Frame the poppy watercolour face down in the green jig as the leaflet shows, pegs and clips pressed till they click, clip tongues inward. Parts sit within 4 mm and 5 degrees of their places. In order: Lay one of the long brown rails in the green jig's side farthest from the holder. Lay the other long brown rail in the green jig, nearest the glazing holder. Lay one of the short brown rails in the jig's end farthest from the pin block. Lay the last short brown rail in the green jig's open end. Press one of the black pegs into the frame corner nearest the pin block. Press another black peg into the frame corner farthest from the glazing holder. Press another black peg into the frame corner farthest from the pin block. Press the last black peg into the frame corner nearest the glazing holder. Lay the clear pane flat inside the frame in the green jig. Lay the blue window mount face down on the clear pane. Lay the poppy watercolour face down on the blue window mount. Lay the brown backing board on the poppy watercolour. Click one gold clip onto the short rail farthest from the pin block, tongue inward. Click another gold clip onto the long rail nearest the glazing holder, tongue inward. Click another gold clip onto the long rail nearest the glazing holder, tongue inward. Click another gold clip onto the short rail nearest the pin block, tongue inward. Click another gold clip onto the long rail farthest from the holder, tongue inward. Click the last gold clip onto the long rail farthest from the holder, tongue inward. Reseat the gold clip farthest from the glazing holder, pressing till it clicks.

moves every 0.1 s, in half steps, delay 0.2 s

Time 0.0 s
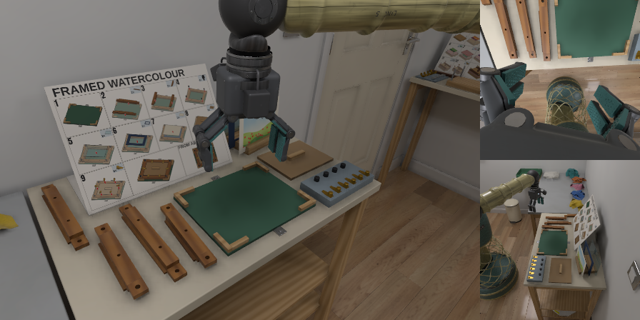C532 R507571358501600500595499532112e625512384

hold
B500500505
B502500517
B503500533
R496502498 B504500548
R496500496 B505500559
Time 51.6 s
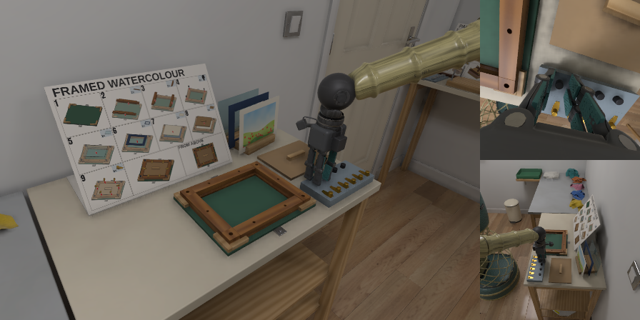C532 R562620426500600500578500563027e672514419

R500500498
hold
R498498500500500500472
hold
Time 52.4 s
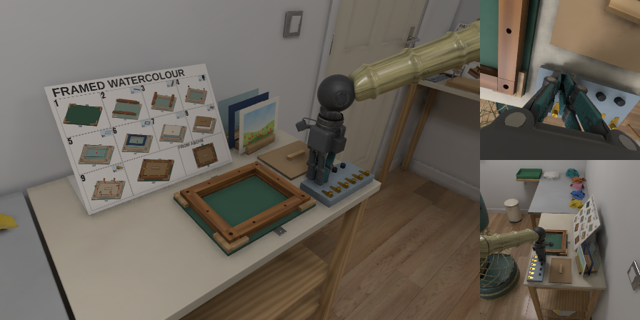C532 R562621426500600500578500563009e672514419

R500464500
R495432494e517482492
R481432472
R465458447
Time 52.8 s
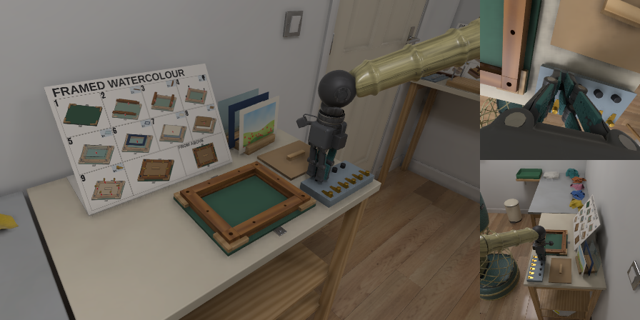C532 R562613425500600500578500563009e674512418

R451480431
R450496427
R462508438
R471514455
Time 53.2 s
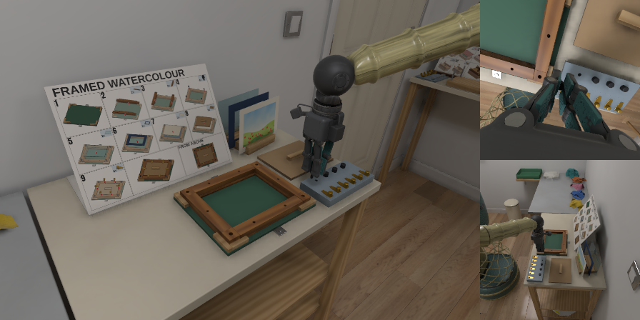C532 R553608412501600501578499563009e665507419

R483518476
R493518493
R498512498
R500508498
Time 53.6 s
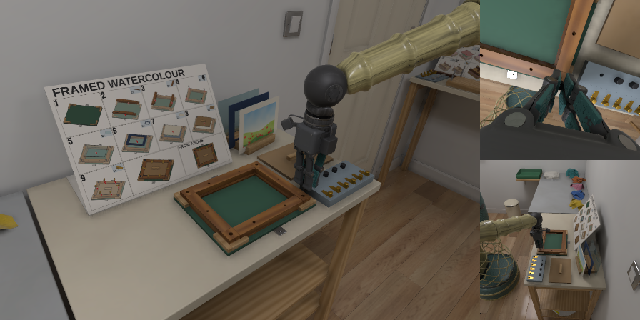C532 R549611406501600500578499563009e659506420

hold
hold
R500500500
hold
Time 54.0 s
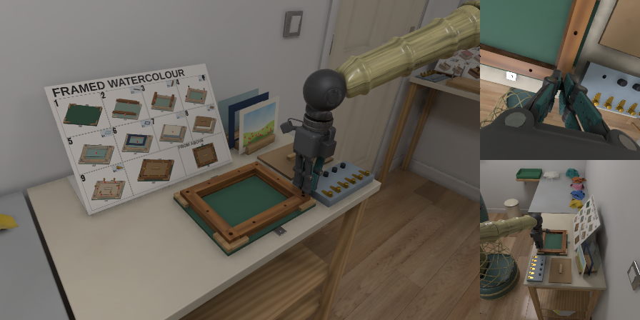C532 R549613406500600500578500563009e659507420

hold
R502498500
hold
R500500500
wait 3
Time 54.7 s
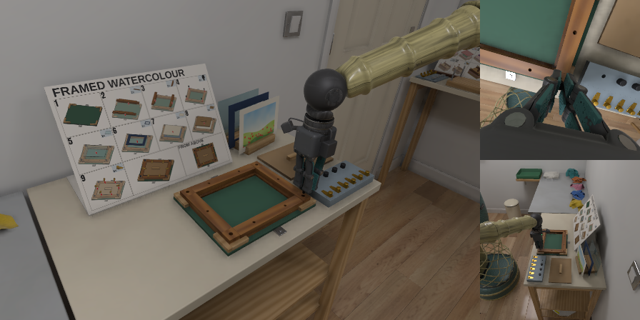C532 R549613406500600500578500563009e659507420

hold
hold
R498500498
R496500496
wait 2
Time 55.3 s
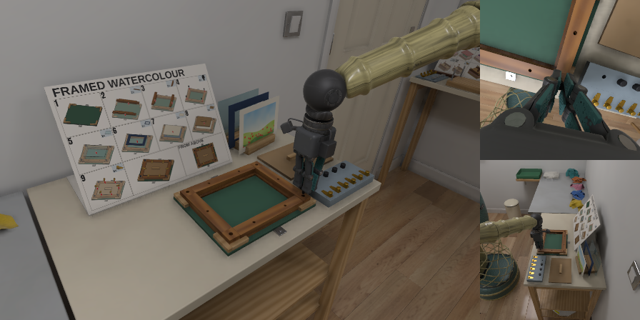C532 R549613405500600500578500563009e658507421

R500498500
hold
R500500500
R502504502
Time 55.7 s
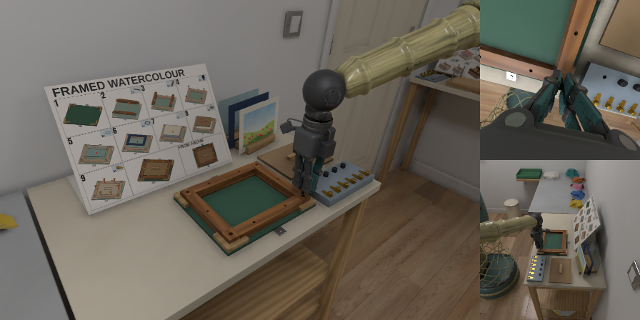C532 R549613405500600500578500563009e658507421

R504508502
R502512500500502500500
R500512498
R500512498
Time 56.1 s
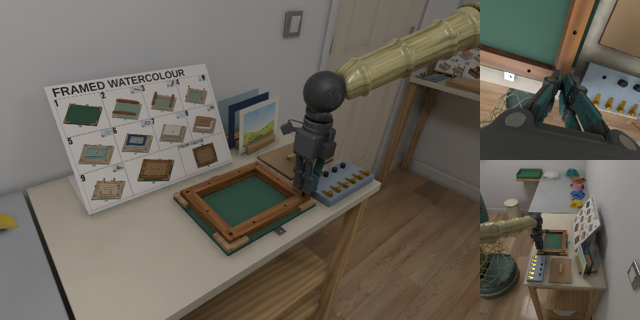C532 R549614406500600500578500563009e659508421

R500516498
R500522498
R500528500
R500530500
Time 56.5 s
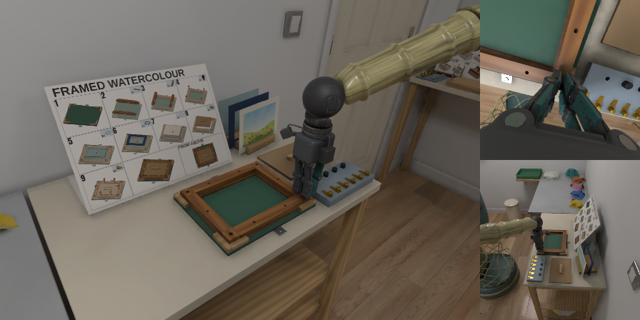C532 R549617406500600500578500562009e658509421

R500528500
hold
Re496516502
hold
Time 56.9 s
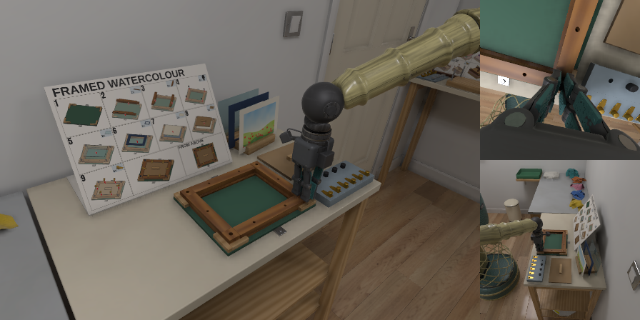C532 R549619406500600501578499562009e657510421

hold
R500510500
R500500500500500498519
R500498500
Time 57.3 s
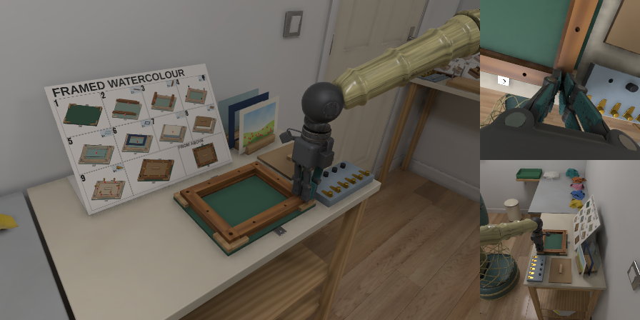C532 R549619406500600501578499562009e657511421

hold
R502496498
R502494500
R500480500
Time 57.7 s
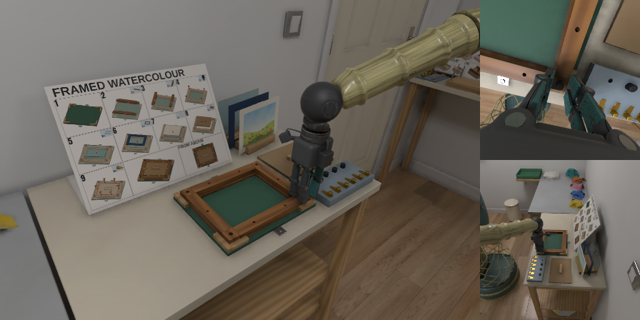C532 R549619406501600500578499562028e657510421

R502462504
R521456524
R541464548
R555482567
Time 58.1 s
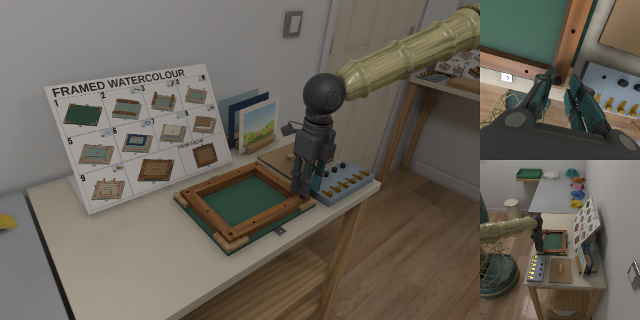C532 R550613407501600501578499562028e659508421

R558496575
R555502571500500500500e563524490
R552504561
R543508550
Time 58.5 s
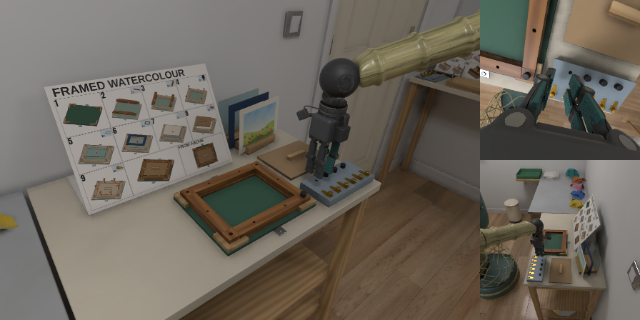C532 R563610423501600500578500562028e676510418

R530512535
R516516519
R505518506
R500514500
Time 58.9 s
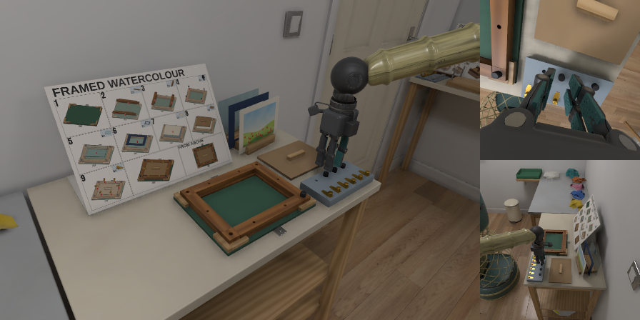C532 R570613432500600500578500562028e682513416

R498508498
hold
hold
hold
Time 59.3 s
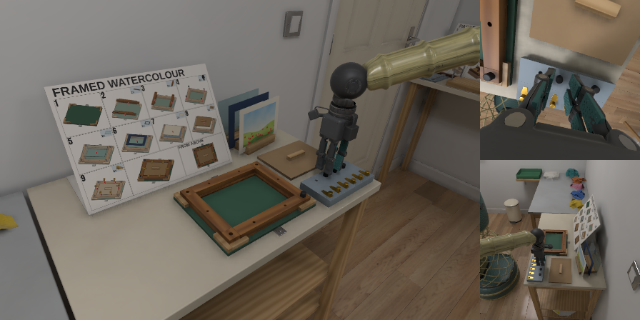C532 R570615432501600500578499562028e682514417

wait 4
R498512500
R496524500
R496524500
R498518500
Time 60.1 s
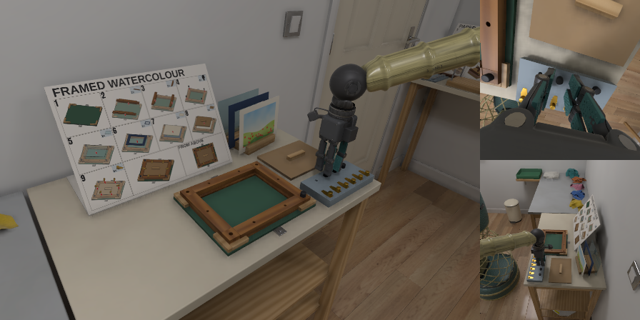C532 R570617432501600500578499562028e681514417

R502512498
R502506498
R498502500
R498500500
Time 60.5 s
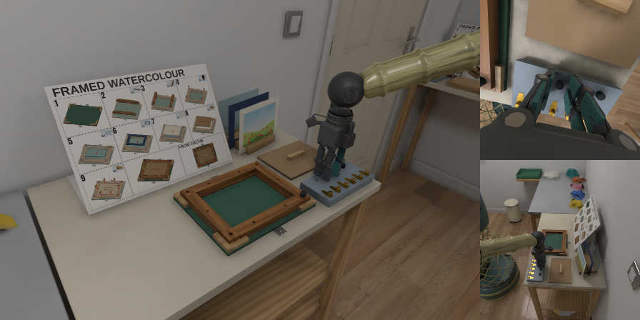C532 R570620432501600500578499562028e680515418

R500498498500500500472
R500498498
hold
hold
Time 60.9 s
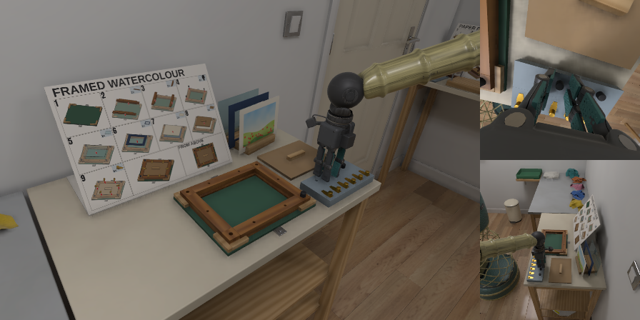C532 R570621432501600500578499562014e680515418

hold
hold
hold
hold
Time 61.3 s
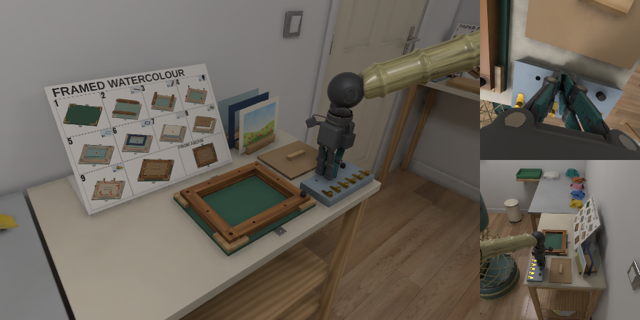C532 R570621432501600500578499562009e679515418

R500464500
R495432494
R473432475
R451456455
R434480440
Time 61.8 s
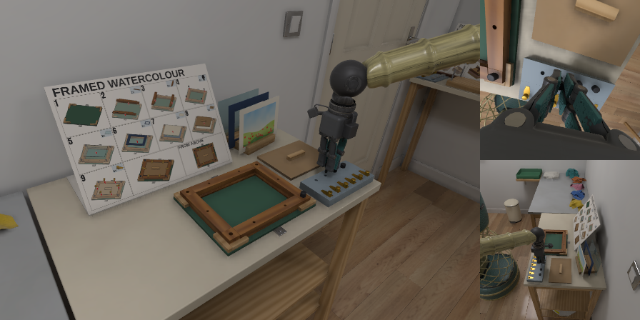C532 R568610430500600500578500562009e680511417

R427494433e429486515
R425500429
R423500429
R423500429
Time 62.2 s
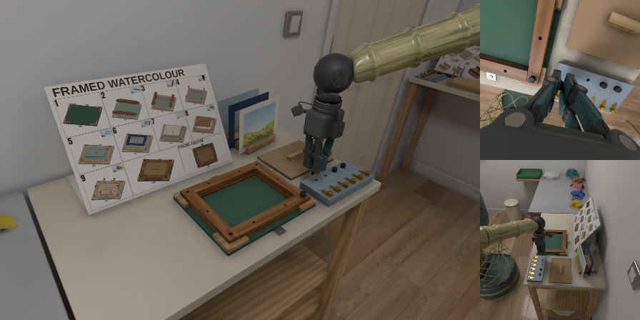C532 R555608418501600501578499562009e669508419

R423500429
R422500427
R422500427
R423500429e411498499
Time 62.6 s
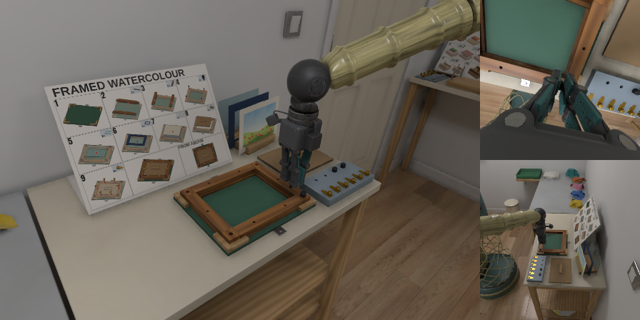C532 R538608402501600501578499562009e650504421

R425498429
R425500431
R427500433
R433502436498498502500
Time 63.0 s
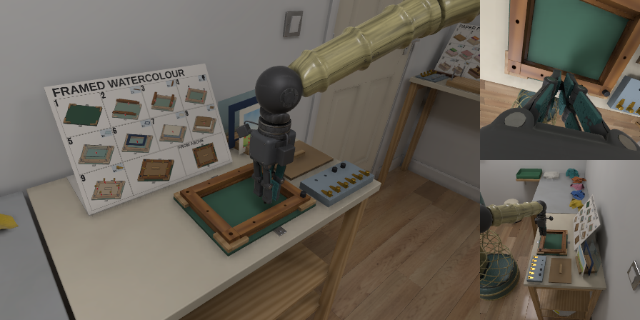C532 R519608385501600501578499562009e624502419

R442504445
R456508458
R467512469500500500500
R480516482
